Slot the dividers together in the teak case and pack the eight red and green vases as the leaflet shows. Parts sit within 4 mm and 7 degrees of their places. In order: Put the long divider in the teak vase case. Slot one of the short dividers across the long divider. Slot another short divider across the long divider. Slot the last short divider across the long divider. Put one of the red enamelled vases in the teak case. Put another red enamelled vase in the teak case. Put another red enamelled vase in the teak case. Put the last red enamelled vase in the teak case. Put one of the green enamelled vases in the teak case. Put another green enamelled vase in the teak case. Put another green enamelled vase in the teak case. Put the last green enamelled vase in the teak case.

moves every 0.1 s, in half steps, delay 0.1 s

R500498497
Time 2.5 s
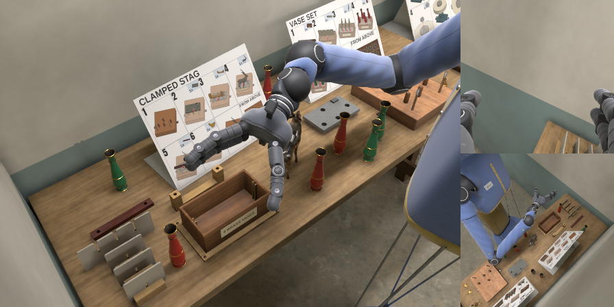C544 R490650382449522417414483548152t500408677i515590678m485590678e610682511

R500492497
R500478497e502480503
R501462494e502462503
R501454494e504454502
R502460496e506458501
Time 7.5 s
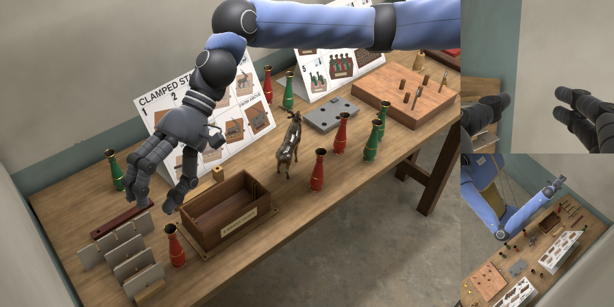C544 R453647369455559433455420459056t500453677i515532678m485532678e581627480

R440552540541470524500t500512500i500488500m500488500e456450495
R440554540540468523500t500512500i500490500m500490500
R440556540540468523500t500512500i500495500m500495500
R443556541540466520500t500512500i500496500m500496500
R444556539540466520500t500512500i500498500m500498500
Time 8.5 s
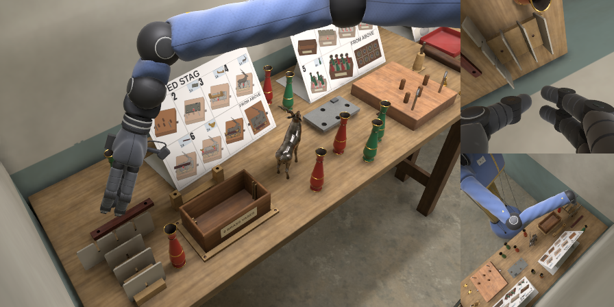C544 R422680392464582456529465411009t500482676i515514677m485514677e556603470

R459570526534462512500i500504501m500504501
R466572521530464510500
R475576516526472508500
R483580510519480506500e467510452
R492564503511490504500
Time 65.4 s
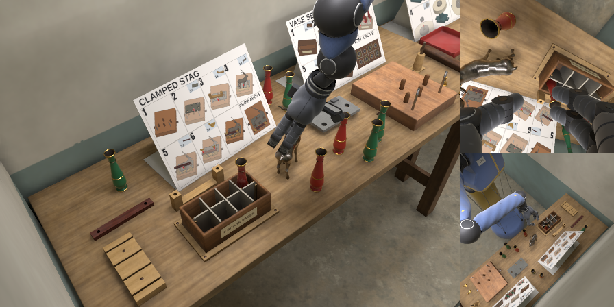C544 R524677441467593518451499413038t500469677i515530678m485529678e602545506

R608534534502512499500
R588544534502510499500e604566532
R564550529502508499500e591574524
R536546518502506499500
R515532506
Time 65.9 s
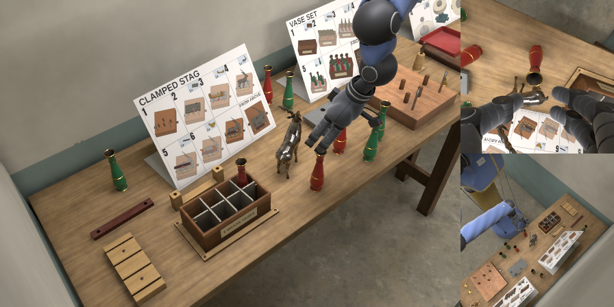C544 R548688450469593521443499418038t500469677i515530678m485529678e625558513

R503518498
hold
hold
hold
R500508497
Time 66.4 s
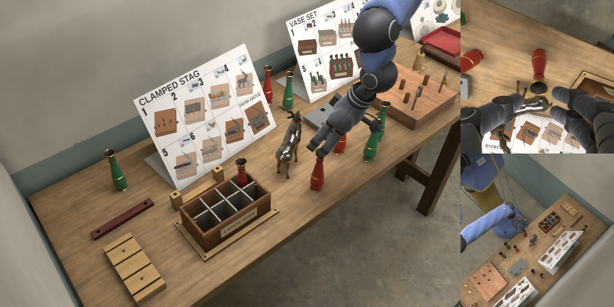C544 R548691450469593522442500418038t500469677i515530678m485529678e627562514

R500520497
R499530496
R501532494t500505500i500496500m500495500
R502528496t500512500i500488500m500487500
R502522496t500512500
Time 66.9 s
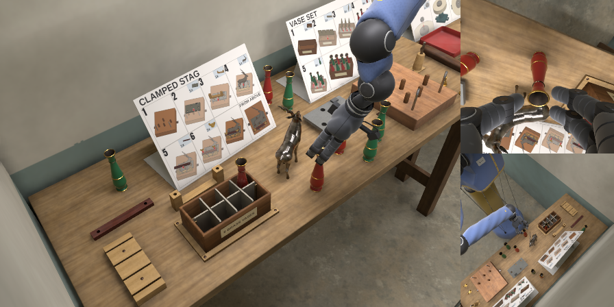C544 R548698450470593522442500418033t500471677i515528678m485527678e626566514

R502510496t500512500i500488500m500488500e512510503
Rt500501499i500501500m500499499e510500503
Rt500502498i500499499m500499499
R500498497t500505496i500497497m500498497
Rt500506497i500495498m500496498
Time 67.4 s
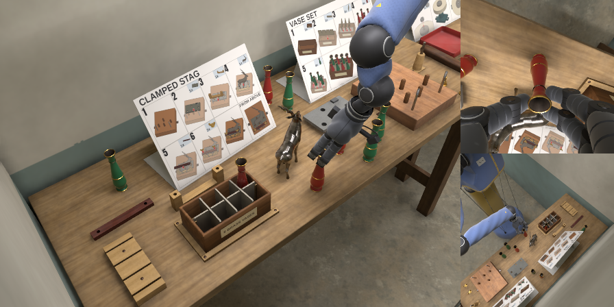C544 R548701450469593522442500418017t500480676i515521678m485518678e626568514

Rt500507498i500493498m500495498
hold
hold
R499478496t500506498i500493498
R498458494i500492497
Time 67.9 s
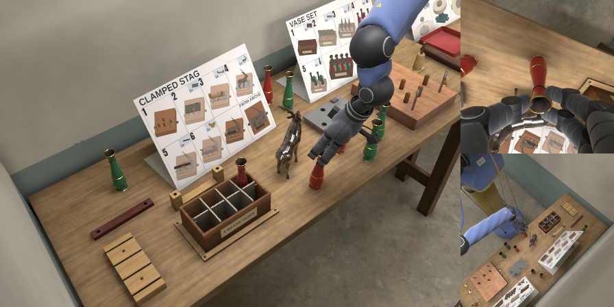C544 R549701450469593522442500418014t500482676i515520678m485516677e626569514

R489436488
R476420478499496498500e480446497
R451414462499492496500e442434486
R429420449499488496500e418436477
R414430439499488496500e407444470
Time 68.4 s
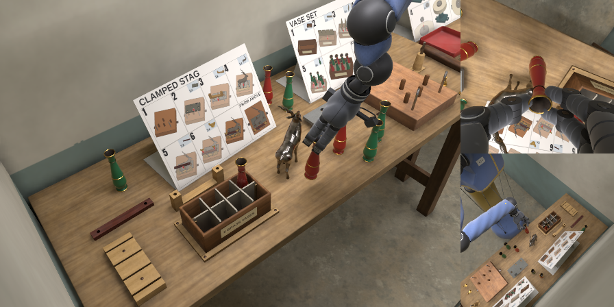C544 R541683445469593520446500416013t500482676i515520678m485516677e620557512

R410438440499488496500e408450464
R407442443499486496500e414454462
R403448445498486497500e425464464
R397452450499486498500e431474465
R392458456499486498500e436478465
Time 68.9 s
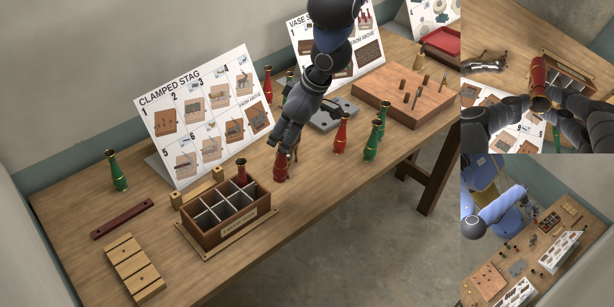C544 R516668430471594515456501410013t500482676i515520678m485515677e594543502

R388466464499486498500
R385476474499486498500
R384492485499486498500
R386508495499486498500e454518475
R409530506497488500500m500498500e463530480
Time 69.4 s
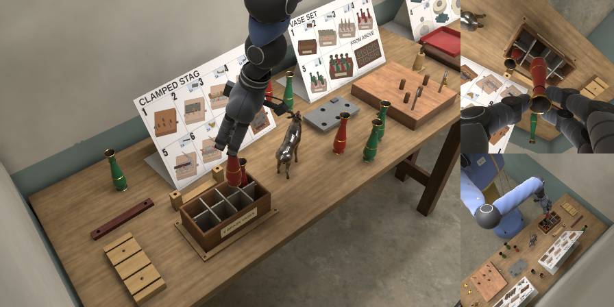C544 R486663423472595510468501405013t500482676i515520678m485515677e576540491

R433544511498492501500
R466544508
R490534503
R502516499
hold
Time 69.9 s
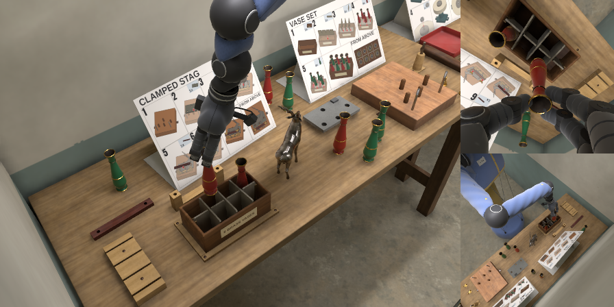C544 R473674425472596508473500404013t500482676i515520678m485515677e569547488

hold
R500498497
hold
hold
hold
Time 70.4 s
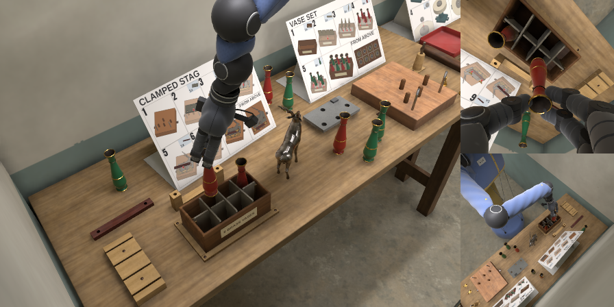C544 R473674425472596508473500404013t500482676i515520678m485515677e569548488

hold
R500498497t500507498i500491497m500499500
hold
hold
hold
R499508498499500498500
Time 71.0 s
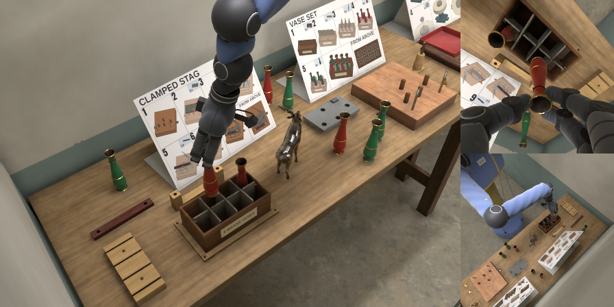C544 R473674426472596508473500404013t500482676i515520678m485515678e569549488

R497522502496500498500
R497532502496498498500
R498534501496498498500e500528503
R500538497e498526501
R502542496e493530498
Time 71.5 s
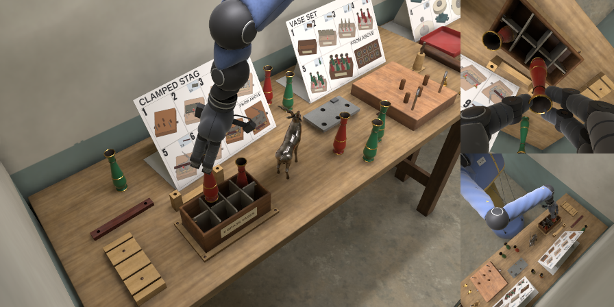C544 R472680426473596505473498404013t500482676i515520678m485515678e569553488

R502554496
R500558497
R500550497
R503538498
R502518499
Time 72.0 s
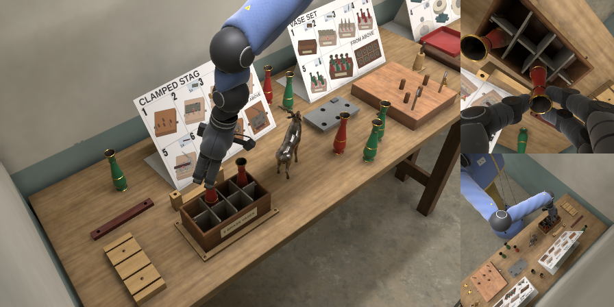C544 R472695426474596504474497404013t500482676i515520678m485515678e567563488

hold
R502496496
hold
hold
R500496497
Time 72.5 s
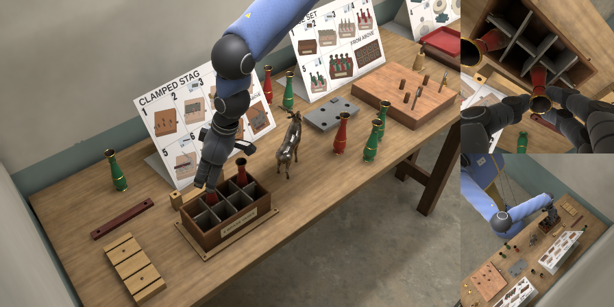C544 R473698426473596504474497404013t500482676i515520678m485515678e567565488

hold
hold
hold
R499498496500500497500
R499502496499500496500
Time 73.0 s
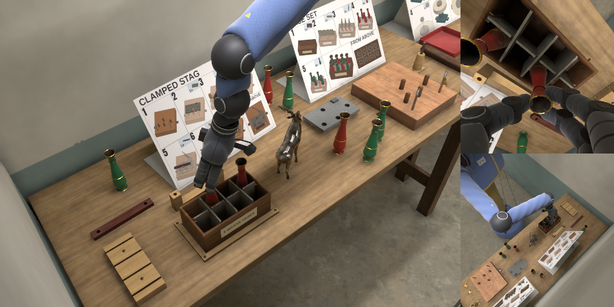C544 R473698426473596504474497404013t500482676i515520678m485515678e567565488

R499504496
R502506499
R502504499
R500502497t500505498i500492497e496498498
R499500498t500501499i500497499m500499500e496496498
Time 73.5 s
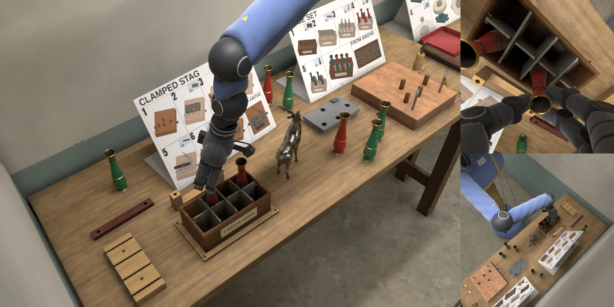C544 R473700426475597504474497404013t500482676i515520678m485515678e566566487

Rt500499500i500501500m500501500e499502498
Rt500498500i500503500m500503500
Rt500497500i500504500m500505500
Rt500495500i500504500m500506500
Rt500492500i500507500m500510500
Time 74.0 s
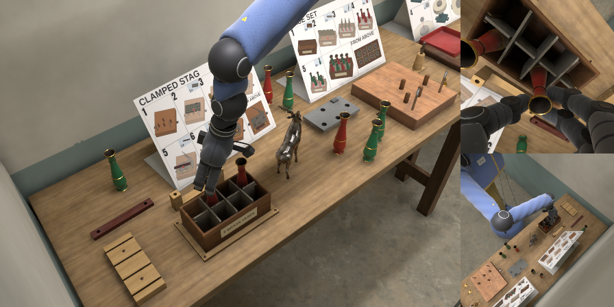C544 R472700426475597504474497404017t500480676i515522678m485517678e565565487

hold
Rt500495500i500502500
hold
hold
R500496497
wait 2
R502496496
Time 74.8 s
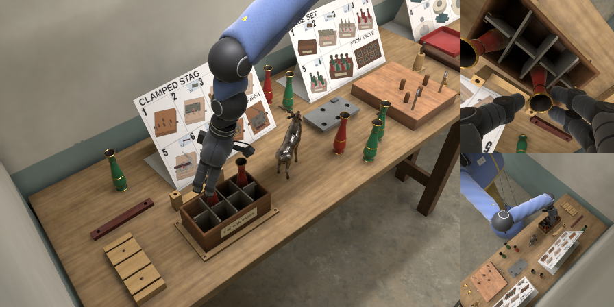C544 R472700426475597504474497404033t500471676i515527678m485527678e565565487

hold
hold
hold
R503480498
R508462497
R514450495500502500500
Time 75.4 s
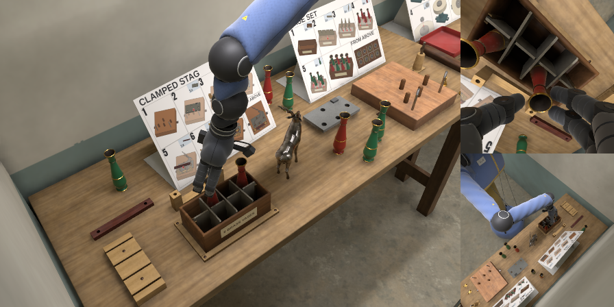C544 R473698426475597504474497404033t500471676i515527678m485527678e566564487

R522446493
R536442498502504499500
R555440503502508499500t500498500i500502500m500502500e533460520
R581446511502514499500e550458530
R603452517503518500500
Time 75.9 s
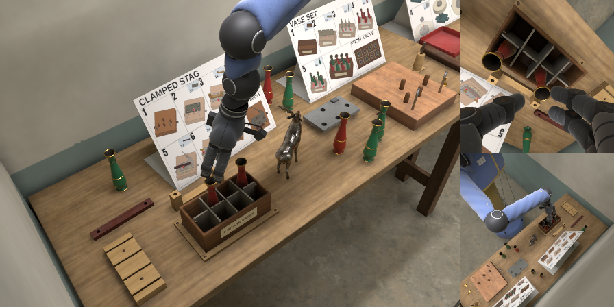C544 R481684427475597505470498405034t500471676i515527678m485527678e572555491

R616464525503520500500
R619476528503520500500e575486539
R618486534504522499500e576486538
R619492538504522499500e579492535
R617498542504520499500e593500540
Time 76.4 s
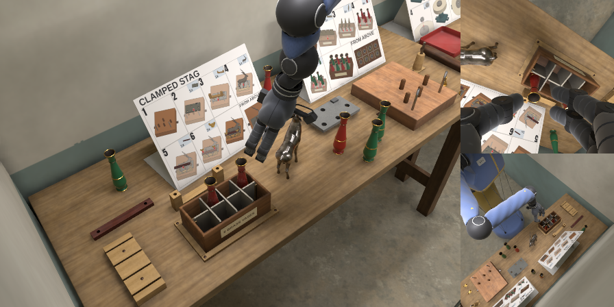C544 R510676434475596512454499411037t500469676i515529678m485529678e591548501

R615498549503520500500e602504539
R611502557503522500500e610504537
R608504564504522502500e618508534
R603506570504520502500e624514529
R597506575504520502500e634516524
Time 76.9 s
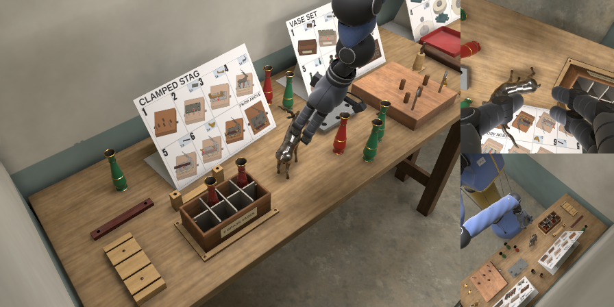C544 R540676449476595519438500422037t500469676i515529678m485529678e618548511

R590510583504522502500
R583512587505522504500
R575518593505520504500e646532505
R564526595505518504500e636534498
R547536582504514502500e618548491
